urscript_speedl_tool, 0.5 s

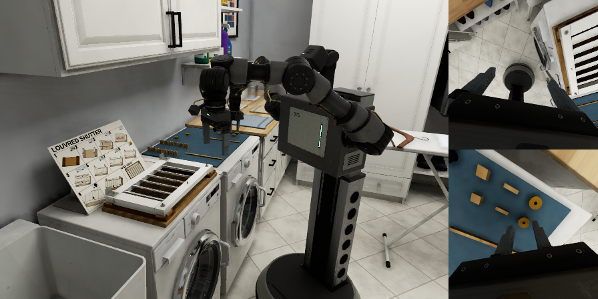R 67 637 1974, 0 100 0, 95 0 33, 38. L -28 357 942, 0 100 0, -52 0 85, 110. Base. Camera 692, 0 37 93, 100 0 0

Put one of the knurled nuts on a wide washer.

speedl(in_tool([-0.001, 0.003, 0.047, 0.00, 0.00, 0.00]), a=5) # right
rq_move(167) # right
speedl(in_tool([0.000, 0.000, 0.000, 0.00, 0.00, 0.00]), a=5) # left
rq_move(0) # left
set_base([0.000, 0.000, 0.000])
